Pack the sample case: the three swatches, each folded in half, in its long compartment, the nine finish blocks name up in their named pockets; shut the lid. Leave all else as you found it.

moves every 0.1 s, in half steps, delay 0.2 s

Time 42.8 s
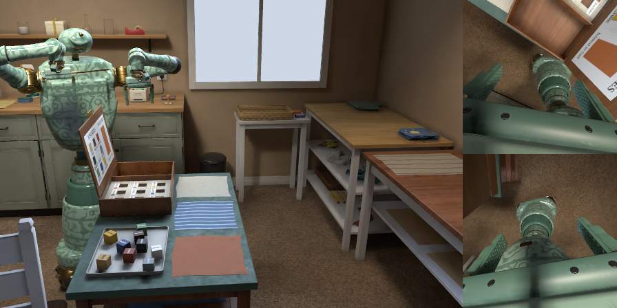C520 R301603732499600500409499458110e233558711 L389613745500600500409500458110e423574808

hold
B500501500
B500504499
B500508498
L501500501 B500512497
B501516496
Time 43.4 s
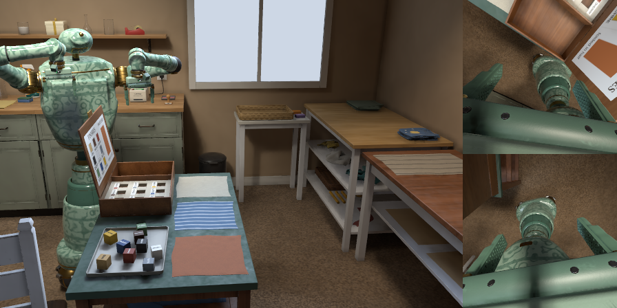C520 R302603732499600500409499458110e234558712 L391613746500600500409500458110e425574808

B501519495
B500523495
R500498503 B500527494
B501530493
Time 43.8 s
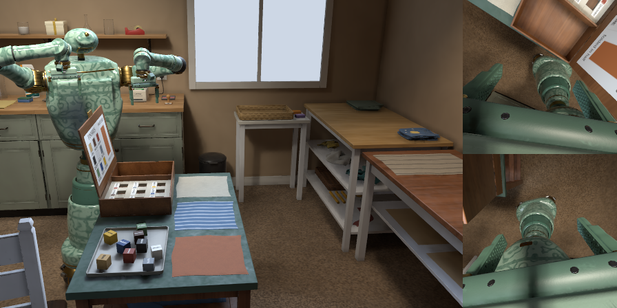C520 R308603735499600500409499459110e240558716 L397613747500600500409500459110e432574810

B501534492
B501537491
B501540490
B501544489
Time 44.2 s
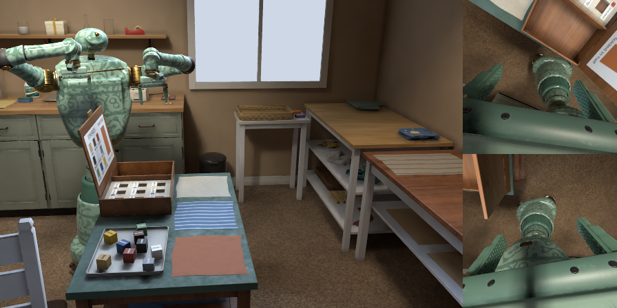C520 R320603741499600500408499461110e251558723 L409613751500600500408500461110e445574812

B502546489
B502549488
B502550488
B502552488
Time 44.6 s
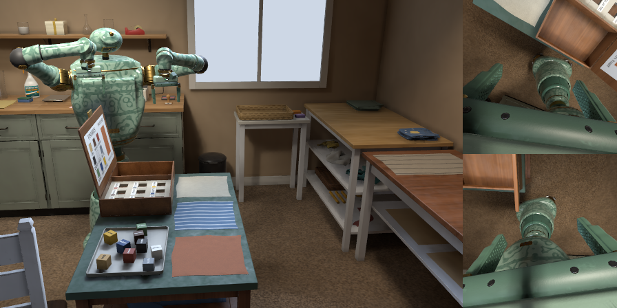C520 R336603748499600500407499464110e266558732 L425613755500600500407500464110e463574815

B501555487
B501556486
B502558486
B502559486
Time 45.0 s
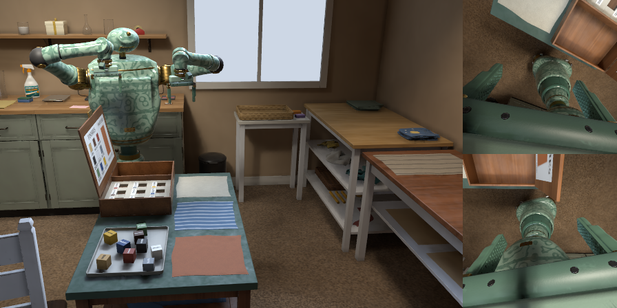C520 R355603756499600500405499468110e285558742 L444613759500600500405500468110e485574817

B502560486
B502561485
B502561485
B502560486
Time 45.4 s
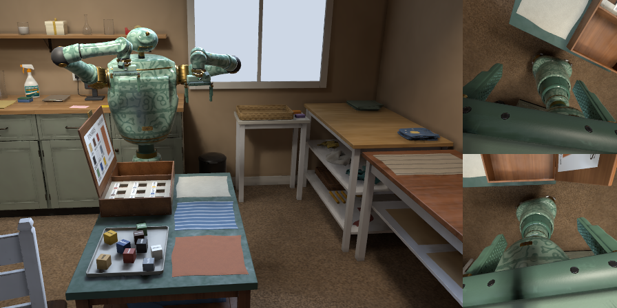C520 R376603763499600500404499472110e306558753 L466613762500600500404500472110e509574819

B502560486
B502559486
B502559486
B502558486
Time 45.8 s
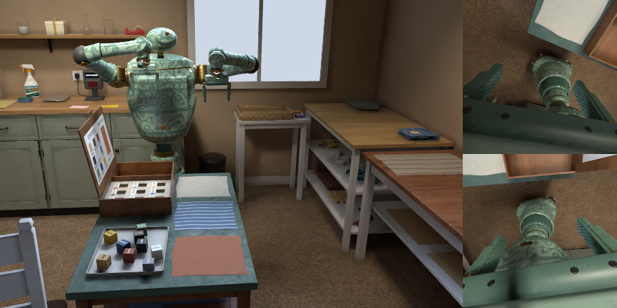C520 R398603769499600500403499477110e327558762 L488613765500600500403500477110e533574819

B502557486
B502554487
B502553487
B501553487
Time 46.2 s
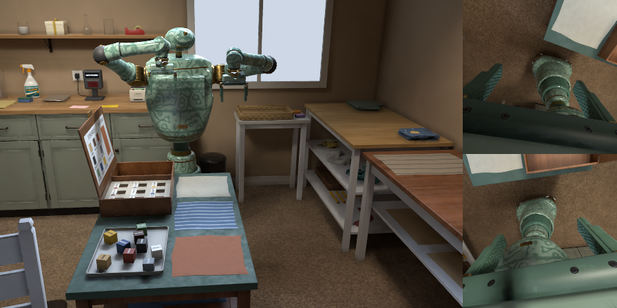C520 R419603775499600500402499481110e348558770 L508613766500600500402500481110e556574819

B501549488
B502547489
B502545489
B501542490
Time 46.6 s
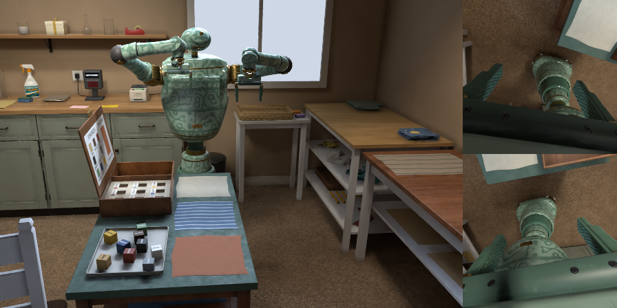C520 R438603779499600500401499484110e366558777 L526613767500600500401500484110e576574817

B501539491
B501536491
B501532492
B501528494
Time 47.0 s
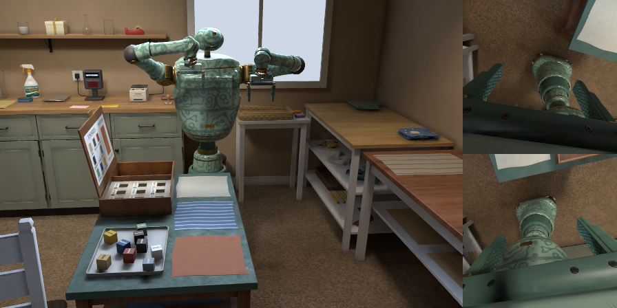C520 R452603781499600500401499487110e381558782 L541613767500600500401500487110e592574816

B500525494
B500522495
B500518496
B500514496
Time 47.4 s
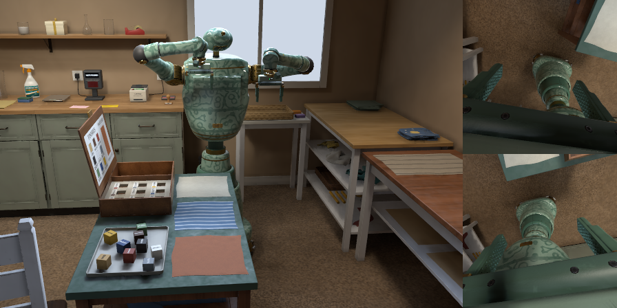C520 R462603782499600500401499489110e390558784 L550613767500600500401500489110e602574815

B501510497
B501506499
hold
hold
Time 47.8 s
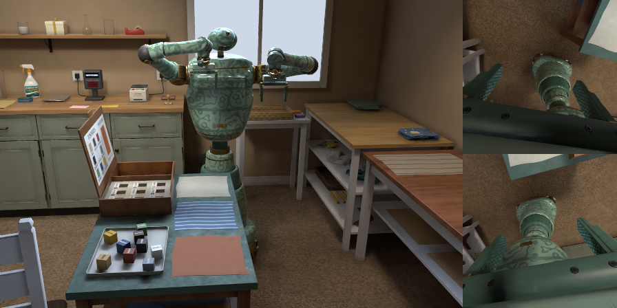C520 R466603783499600500401499490110e394558785 L554613766500600500401500490110e606574814

hold
hold
hold
hold
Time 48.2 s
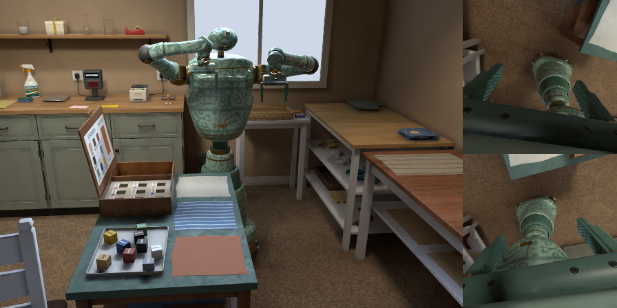C520 R466603783499600500401499490110e395558785 L554613766500600500401500490110e606574814

R500506500e500506497 L500506500e500500500
R500516500e500516497 L500516500e501506501
R500526500e500528494 L500528500e503514500
R500536500e499538490 L500536500e503524497
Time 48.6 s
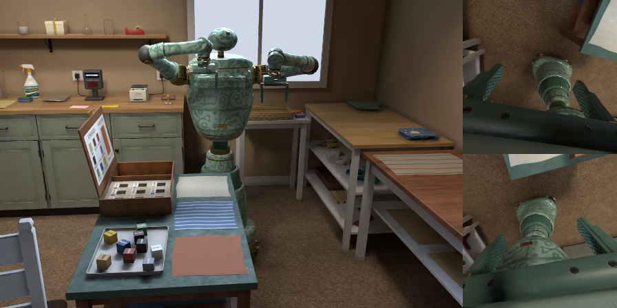C520 R466605783499600500401499490110e395560785 L554615766500600500401500490110e606575814

R499542499e499542487 L500542500e503530497
R500550500e501546486 L500548500e504536496
R500548500e501546486 L500546500e504538496
R500540500503500500500e502542487 L500542500501500501500e503536494
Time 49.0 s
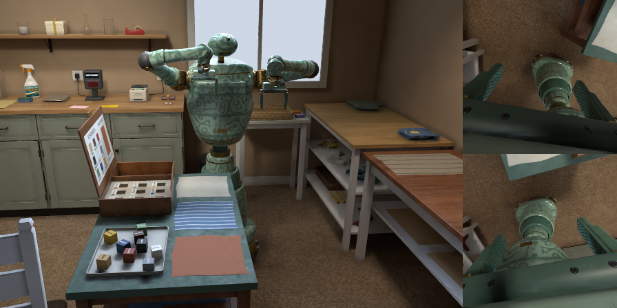C520 R466615782499600500401499490110e394569782 L554625766500600500401500490110e607582814

R500542500e501544486 L500542500e505538493
R500540500500500500500e501542486 L500540500e505536493
R499536501e502540487 L499536501e503532494
R500538503e501542486 L500538503e505536493
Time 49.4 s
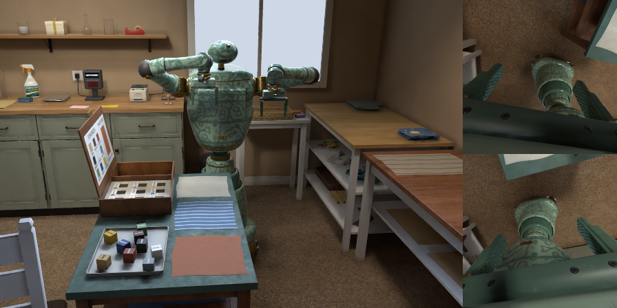C520 R466624782499600501401499490110e395578779 L554634765499600500401499490110e609590813

R500540500e502542485 L500538500e505538493
R500538500e502540485 L500536500e503536492
R500532500e502534487 L500532500e502532493
R500532503e502536487 L501532501e505532493
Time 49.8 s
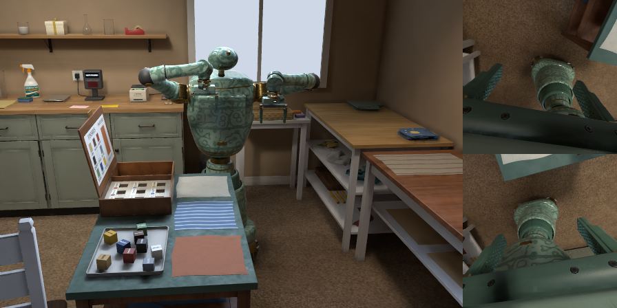C520 R466633782499600501401499490110e395588776 L554643765499600500401499490110e610598811

R500534503e502538485 L500534503e503534494
R500538500e504542483 L499538501e503536492
R500538500e504542483 L500540500e505538490
R499536501e504540483 L500536500e505536493
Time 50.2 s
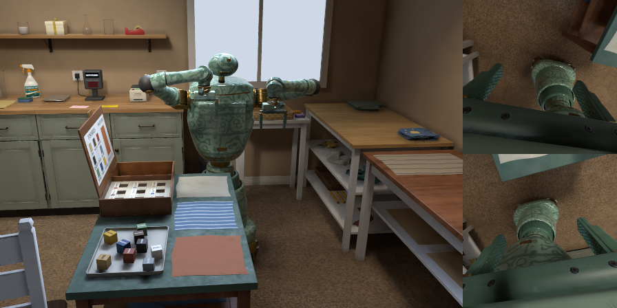C520 R466639782499600501401499490110e395594774 L554650766499600500401499490110e611603810

R500538503e504540483 L500536503e505536493
R500540503e505542482 L500538503e505538490
R499532501e504538483 L500532500e503532492
R499530501e505534485 L499530501e503528494
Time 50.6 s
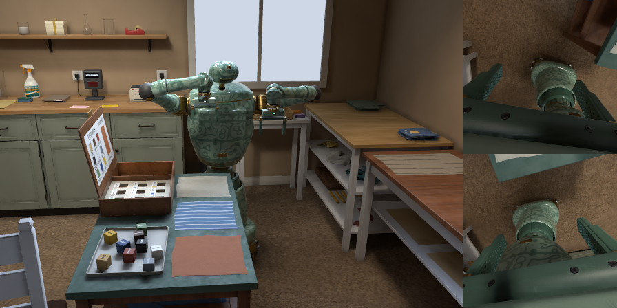C520 R466649782499600501401499490110e396605769 L554659766499600500401499490110e612614808

R500532503e506536483 L498532504e505534493
R500532503e507538481 L500530503e505536493
R500526503e506534483 L501526501e503530494
R500516503e506524489 L500516503e502520496
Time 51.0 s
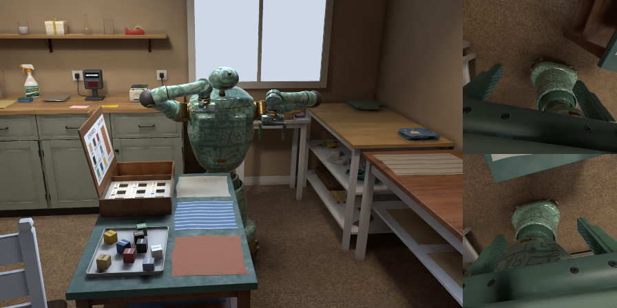C520 R466656782499600501401499490110e397613765 L554666766499600500401499490110e613621807

R500506503e503512494 L498504504499500499500
R498500504499500501500e503502497
R498500504e500498500
hold
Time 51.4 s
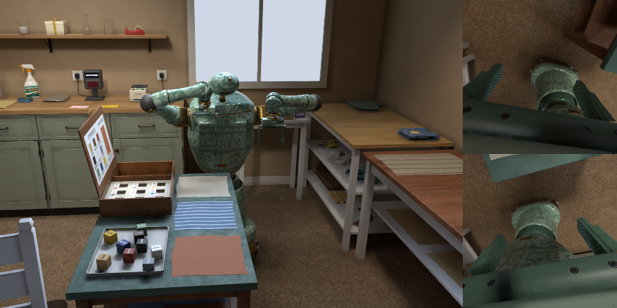C520 R466658783499600500401499490110e398616764 L554668766500600499401500490110e614623807

hold
hold
B503495500
B507484499
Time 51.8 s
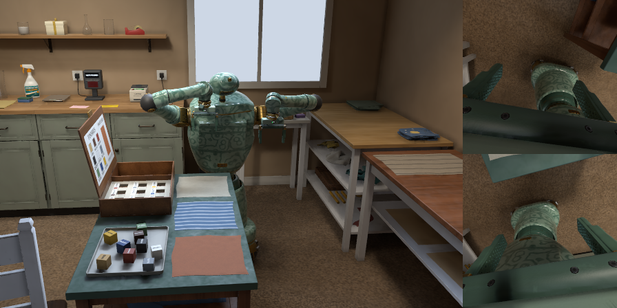C520 R466658783499600500401499490110e398616764 L554668766500600500401500490110e614623807

B512473498
B516466498
B517463498
B516464499
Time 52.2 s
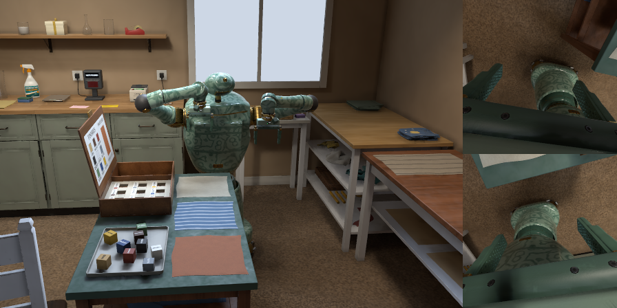C520 R455658777499600500400499490110e387616758 L543668760500600500400500490110e603623800

B514469499
B510478499
B505489499
R506498503500500500500
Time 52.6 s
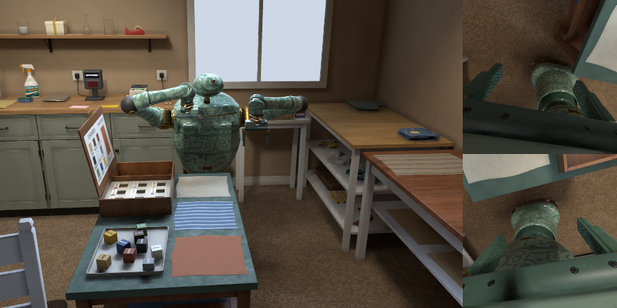C520 R442658770499600501400499491110e374616751 L530668752500600500400500491110e591623793

hold
hold
hold
R499506487499508501497 L493504490500508500497
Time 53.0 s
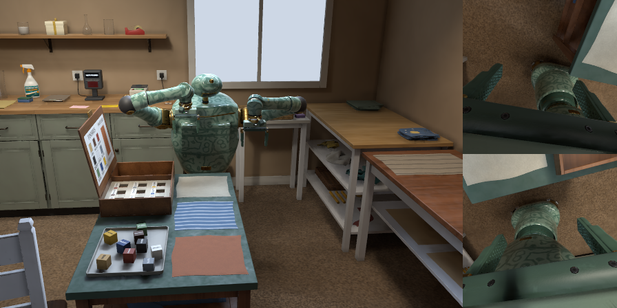C520 R442658770499600501400499491110e374616751 L530668752500600500400500491110e590623792

R500512470499518501491 L486508478500518500491
R498518450499526501500 L479512465500526500500
R499522439496532501495 L474516456500532500495
R499524436494534503500 L471518453500534500500
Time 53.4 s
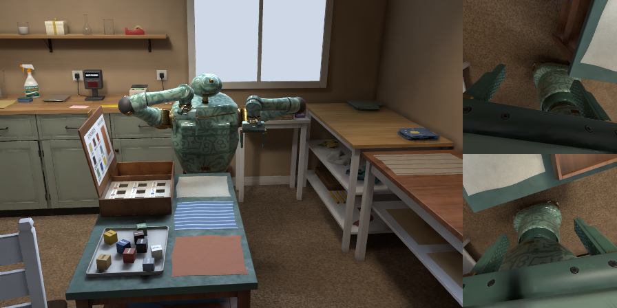C520 R442661763498600500400498503101e373617751 L527670747500600500400500503101e587624787

R498526435494534503494 L471518453499534501494
R499526433496536501500 L471518453499534501500
R499526433496536501494 L471518453499536499494
R499526433494534503500 L471518453499536499500
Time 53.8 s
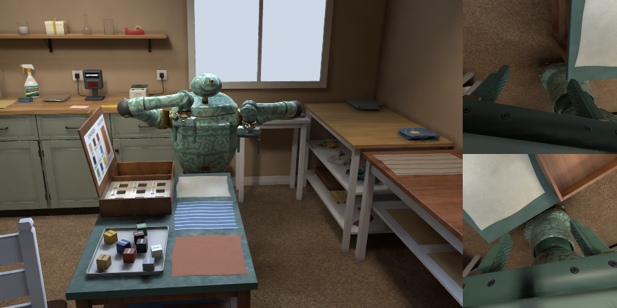C520 R442666749496600498404496529090e372620750 L521674737500600500404499528090e581627777

R499524433494534503495 L471518453499536501495
R499524436494536503500 L473518452499534501500
R499526436494536503494 L473518452497534500494
R500526435496534501500 L471518453497536500500
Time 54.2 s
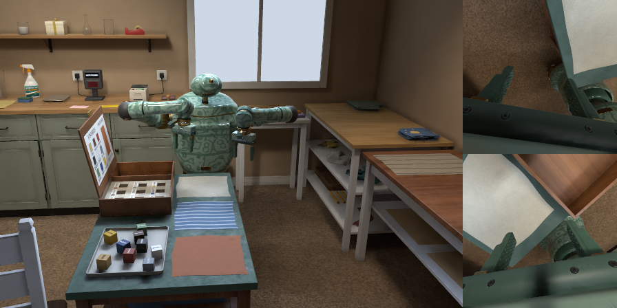C520 R442671736493600497413496550079e373622748 L515678728500600501413499550079e576631770

R499524436497534503495 L473518455500534500495
R499524436496536504500 L471518453500534500500
R499526436494536503494 L471518453497536500494
R499526433494534503500 L471518453497536500500
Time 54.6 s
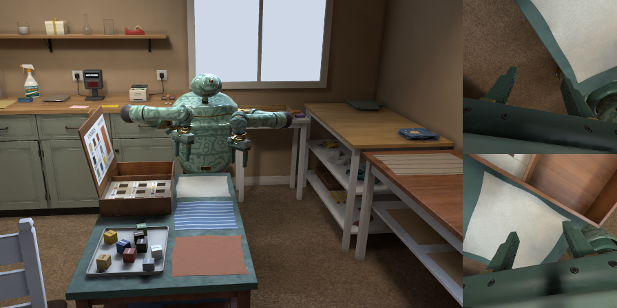C520 R441678721489599497432495573068e378626745 L508682716500600501432499573068e565637760

R499524433494534503494 L473516452499534501494
R499524436494534503500 L473516452499534501500
R500524438494534503495 L471518453497536500495
R499524436494536503500 L471516453499536499500
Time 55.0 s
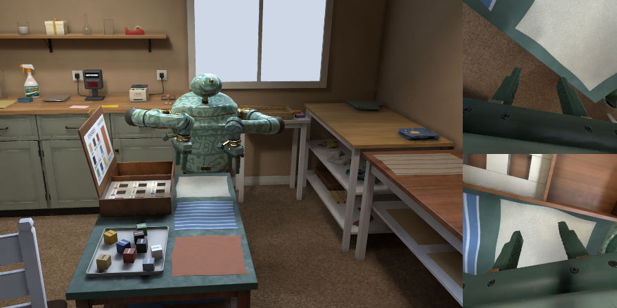C520 R441683708487599497451496587056e382628743 L503686707500600501451499587056e558642755

R499524436496536501495 L474516453499534499495
R500522441496532501500 L475516458497532500500
R501520448494528503500 L476512462497528500500
R500514462496520501500 L483510469497522500500
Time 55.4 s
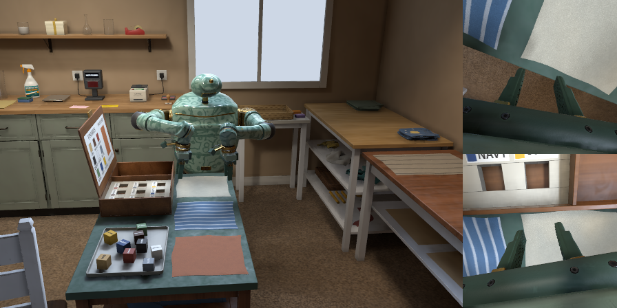C520 R441690692484599499478498598046e393633739 L496691696500600501478499598046e542648750

R500510473497514500500 L487506480497516500500
R502504485497508500500 L493502490
R502500496497504500497 L497498497499502501497
R501498501497500500497 L500498500500500500497
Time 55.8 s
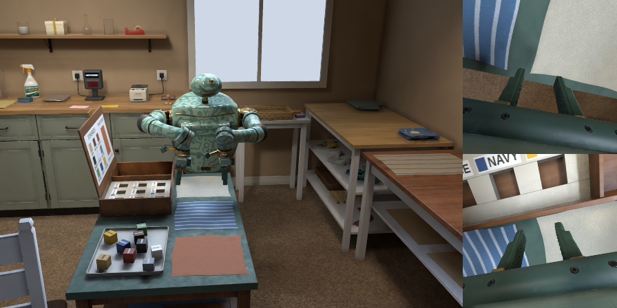C520 R441692686483599499490499599046e398635738 L493692691500600500490500599046e536650748

L501498501
R500498500500500500500
hold
hold
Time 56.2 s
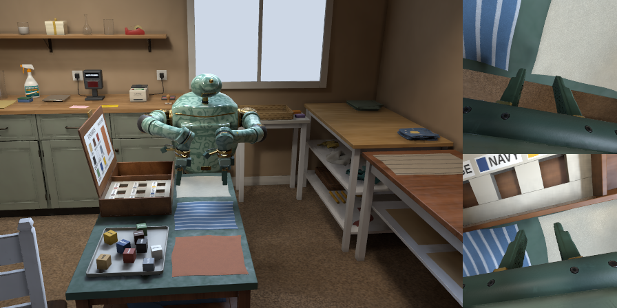C520 R441692686483598498490500600043e398636738 L493692691500600500490500599043e535650748

hold
hold
R500498503
L500496503
R500498503
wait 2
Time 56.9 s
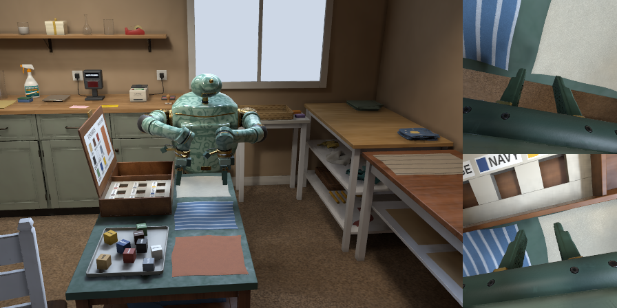C520 R441692686483598498490500600043e398636738 L493692691500600500490500599043e535650748

R503506503 L501508501
R504514504500500500497 L504516502499502501497
R505524506 L507524502
R505530506500500500497 L508530500500500500496
R507532505 L507534502
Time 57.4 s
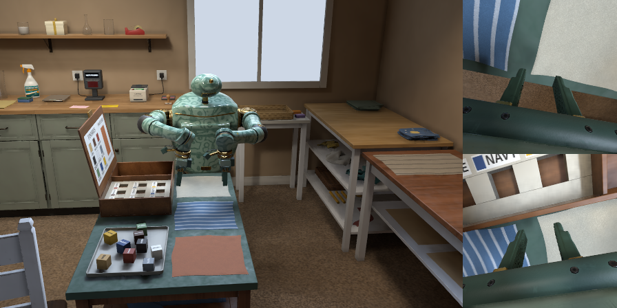C520 R441695686483598498490500600040e398637738 L494695691500600500491500600040e537652749

R507532505 L507532502
R505524506 L507526502
R504514504e499518499 L503514500
R501506501 L501506501
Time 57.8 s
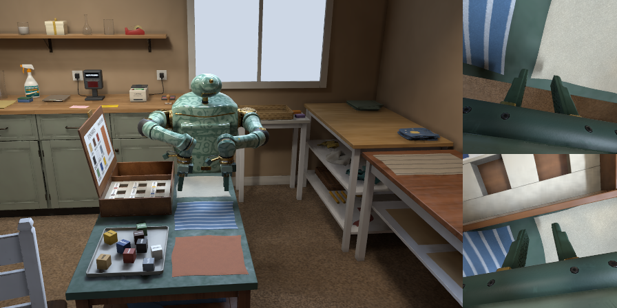C520 R443702687483598499491500600037e399641737 L495702691500600500491500600037e538656749

hold
hold
hold
R500504506500500500503 L500504503499500499503
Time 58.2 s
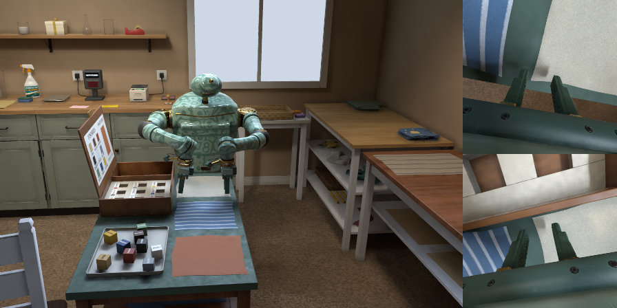C520 R443703687483599498490500600037e399643737 L495704691500600500491500600037e538657749

R500510508500500500507 L501510504499500499507
R498516510 L501516507
R498518510 L500518508
R500516508 L500516508
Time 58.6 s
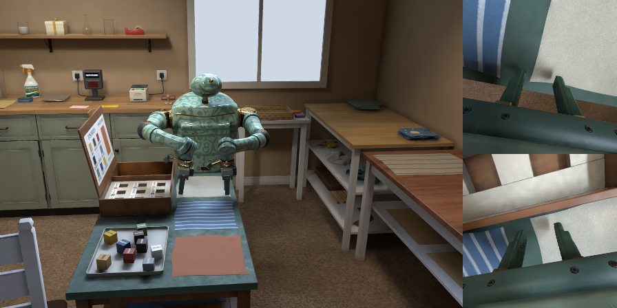C520 R443705689483599498490500600044e398644737 L496705691500600500491500600044e539658749

R500510506 L500510506
R500504506
R500500503500500500503 L500500503500500500503
hold
